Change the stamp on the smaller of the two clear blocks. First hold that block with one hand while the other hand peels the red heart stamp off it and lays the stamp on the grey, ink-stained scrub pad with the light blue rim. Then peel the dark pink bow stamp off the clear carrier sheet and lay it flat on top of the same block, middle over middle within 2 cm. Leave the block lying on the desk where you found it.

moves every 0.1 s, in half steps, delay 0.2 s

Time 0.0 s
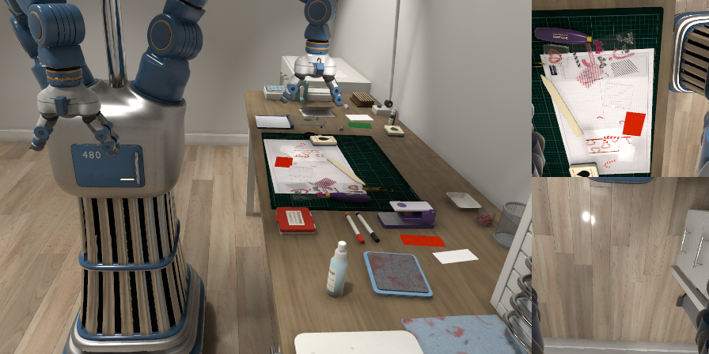C526 R412581440500600500600500509115t500428616i515570617m485570617e365483485 L535575526500600500400500490115t500572616i515429617m485429617e479471547

hold
R500504500 L500504500
R500514500e500516500 L500514500e500516500
R500530500e498530501 L500528500e498532501
R498542501e500542500 L500542500e500542500
R500550500e501544497 L501550502e503544497
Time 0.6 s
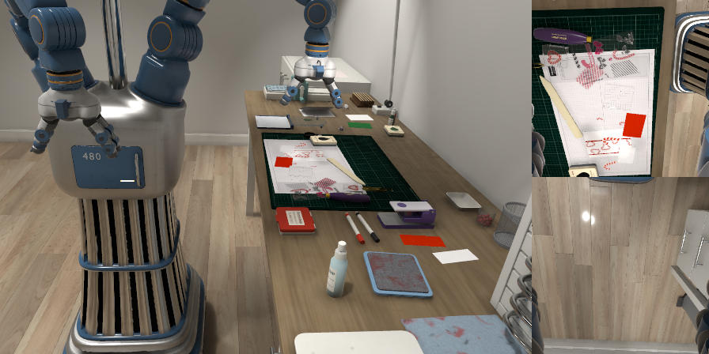C526 R412583440500600500600500509115t500428616i515570617m485570617e366485484 L535578526500600500400500490115t500572616i515429617m485429617e480472546

R501550502e501544497 L499550503e503544497
R500542500e500542500 L500542500e500542500
R500540500e500542500 L500540500e501542502
R500540500e500540500 L500540500e501542502
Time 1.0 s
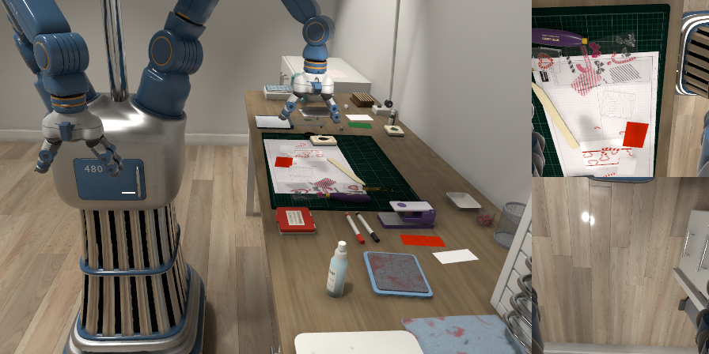C526 R412594440500600500600500509115t500428616i515570617m485570617e366494484 L535588526500600500400500490115t500572616i515429617m485429617e480482546

R500540500e500540500 L500540500e500540500
R500538500e500540500 L500540500e499540498
R501538502e498540501 L500538500e500540500
R501538502e498540501 L500538500e498540501
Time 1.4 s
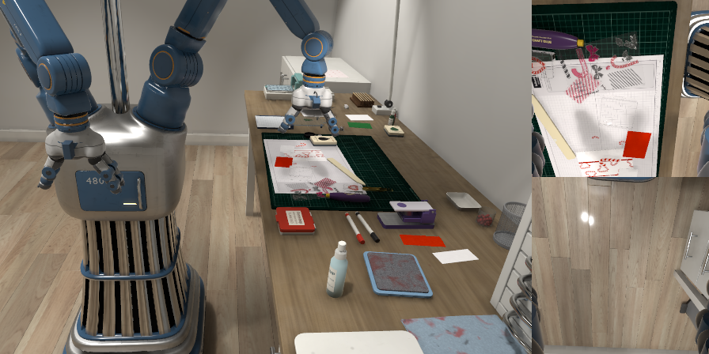C526 R412603440500600500600500509115t500428616i515570617m485570617e366504484 L535597526500600500400500490115t500572616i515429617m485429617e480491546

R500532500e499538504 L501532502e495538504
R500518500e497526505 L500518500e493528504
hold
hold
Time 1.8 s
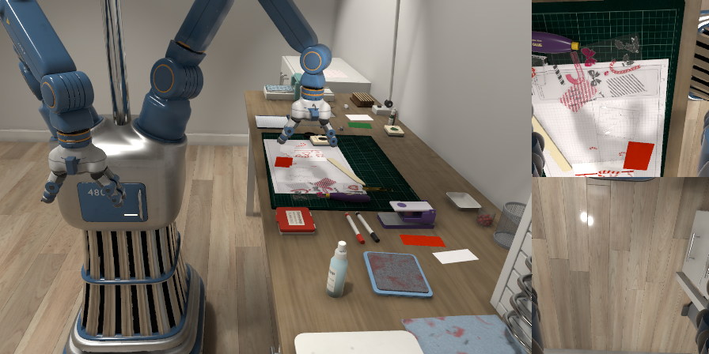C526 R412611440500600500600500509115t500428616i515570617m485570617e366512484 L535605526500600500400500490115t500572616i515429617m485429617e480500546

hold
hold
hold
R498500501 L513508502500502500500t500496500i500505500m500505500
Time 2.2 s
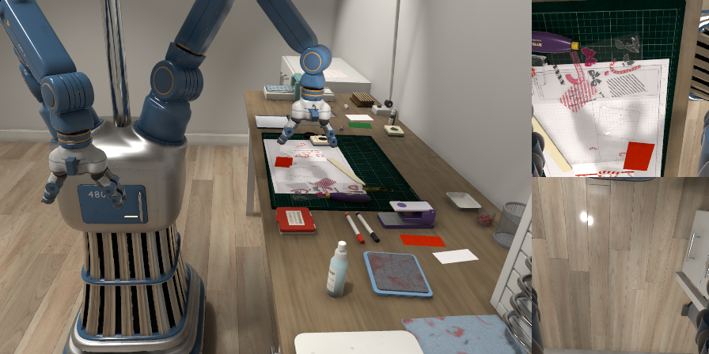C526 R412611440500600500600500509115t500428616i515570617m485570617e365513485 L536605526500600500400500490115t500572616i515429617m485429617e479501547

L528516502500504500500t500489500i500511500m500511500
L542524501500506500500t500488500i500512500m500512500
L553528502500508500500t500489499i500511499m500511499
L562532503500510500500t500490499i500510499m500510499
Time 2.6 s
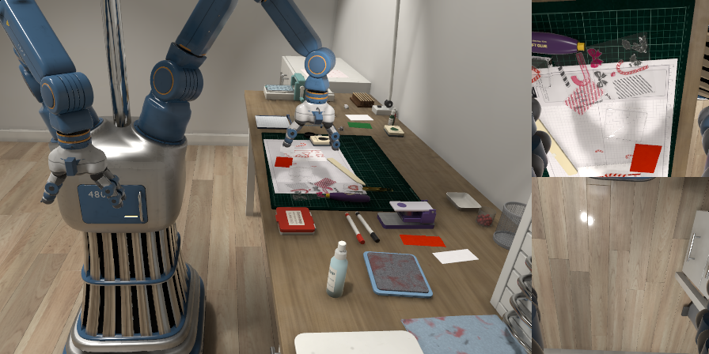C526 R412611440500600500600500509115t500428616i515570617m485570617e365513485 L540607526500600500400500492106t500566617i515437618m485437618e482503545

L568536504500512500500t500489500i500511500m500511500
L570538503499512498500i500506500m500506500
L568538504499510498500i500504500m500504500
L566538504500508500500t500499500
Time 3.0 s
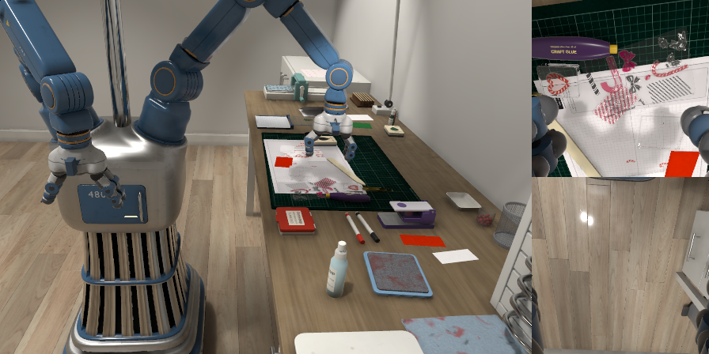C526 R412611440500600500600500509115t500428616i515570617m485570617e365513485 L554615527500600500400500501082t500553616i515449617m485449617e493511539

L564542503500508500500t500499500
L554540504499506498500t500493499i500506500m500506500
L541536504499504498500t500498500i500502500m500502500
L530528503t500497500i500503500m500503500
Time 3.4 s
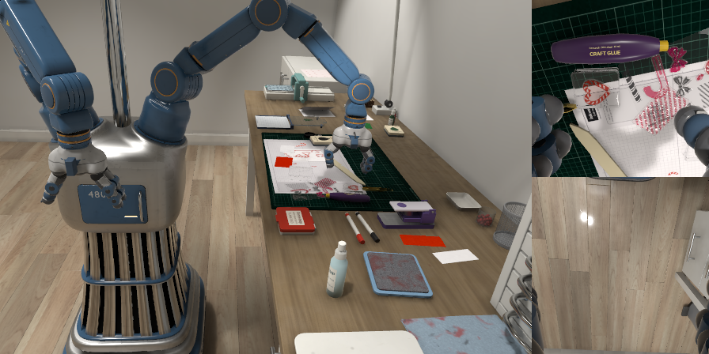C526 R412611440500600500600500509115t500428616i515570617m485570617e365513485 L568624527499600500400499507077t500550616i515451617m485451617e505523535

L521522502t500491499i500508499m500508499
L511512501t500499500i500502500m500502500
Lt500501500
hold
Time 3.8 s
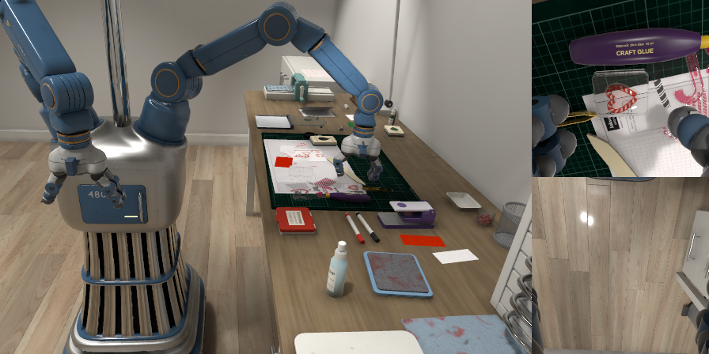C526 R412611440500600500600500509115t500428616i515570617m485570617e365513485 L574629528500600500400500508065t500544616i515456617m485456617e510531534

Li500498500m500498500
L498504501
L498518501
L496534499
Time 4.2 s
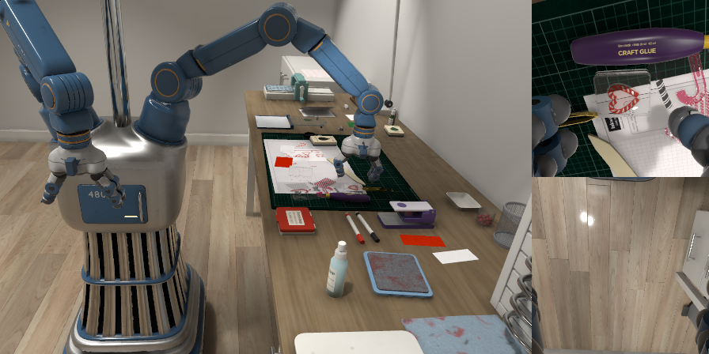C526 R412611440500600500600500509115t500428616i515570617m485570617e365514485 L574629528500600500400500508068t500546616i515456617m485456617e511531534

L496540499
L497536499
L498530501
L498522501
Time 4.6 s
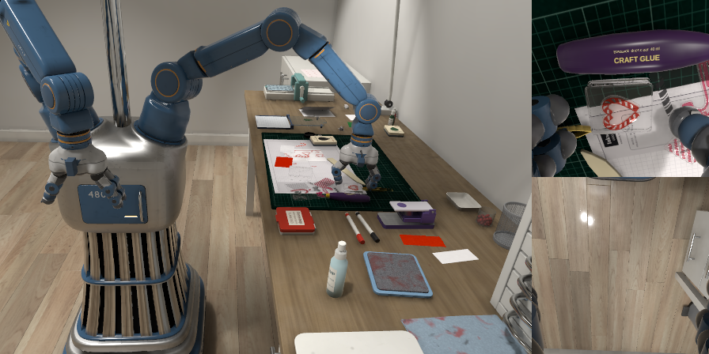C526 R412611440500600500600500509115t500428616i515570617m485570617e365514485 L573637528500600500400500508069t500546616i515455617m485455617e512534533

L500516500
L500512500
hold
hold
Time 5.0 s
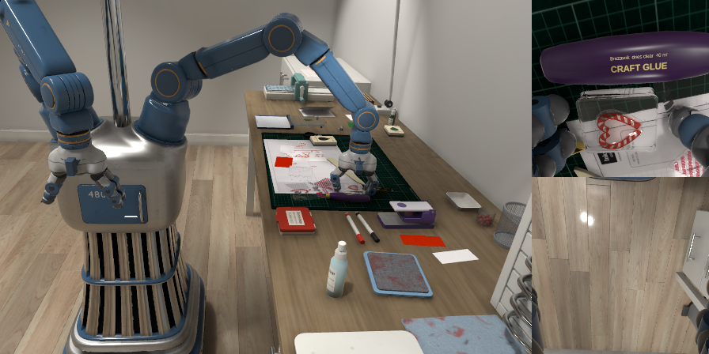C526 R412611440500600500600500509115t500428616i515570617m485570617e365514485 L573641528500600500400500508069t500546616i515455617m485455617e514537533

Lt500497500i500503500m500503500
Lt500492500i500509500m500509500
Lt500488500i500512500m500501500
Lt500497500i500501500m500501500
Lt500496500i500502500m500504500
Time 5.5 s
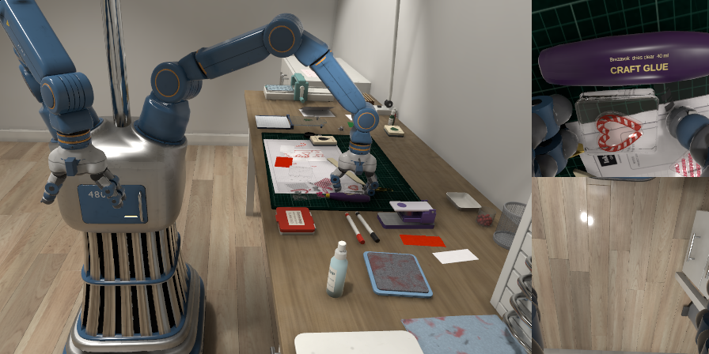C526 R412611440500600500600500509115t500428616i515570617m485570617e365514485 L573642528500600500400500508062t500543616i515459617m485458617e514538533

Lt500495498i500504499m500507499
L500502500t500492498i500507499m500509499
Lm500507499
Lt500493499i500507499m500506499
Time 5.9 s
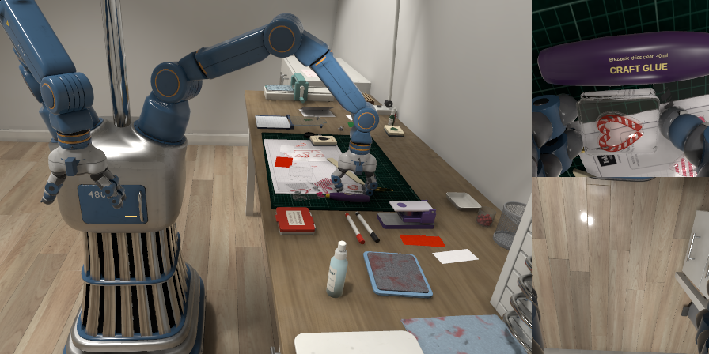C526 R412611440500600500600500509115t500428616i515570617m485570617e365514485 L573642528500600500400500508053t500538615i515462617m485462617e514538533

hold
Lm500506499
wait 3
R516502503503508495500t500504500i500495500m500495500 L500496500
R534506508507516489500t500511500i500489500m500489500 L500488500
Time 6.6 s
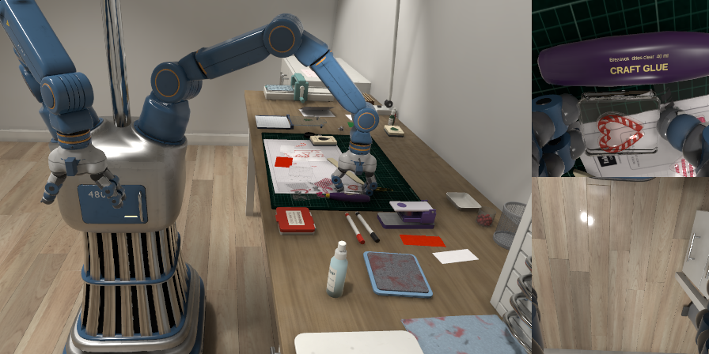C526 R412611440500600500600500509115t500428616i515570617m485570617e365514485 L573642528500600500400500508051t500537615i515463617m485463617e514538533

R550508511512522484500t500511500i500489500m500489500 L500476500
R557510513513526481500t500510499i500490499m500490499 L499464498
R559510513513528481500t500510499i500490499m500490499 L495452491
R559510515513528481500t500511500i500489500m500489500 L490446480
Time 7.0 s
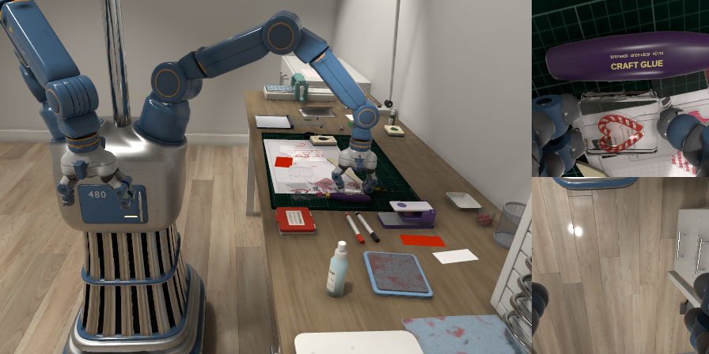C526 R420612442510599506599491496099t500438617i515560618m485560618e366515483 L573638527500600500400500508051t500537615i515464617m485463617e513536533

R561510512512528479500t500511500i500488500m500488500 L479448460
R559510513514528479500t500512500i500488500m500488500 L471456440500502500500
R559510515514528479500t500511500i500489500m500489500 L464474425500504500500
R561510514512528479500t500502500i500498500m500498500 L459490417500506500500
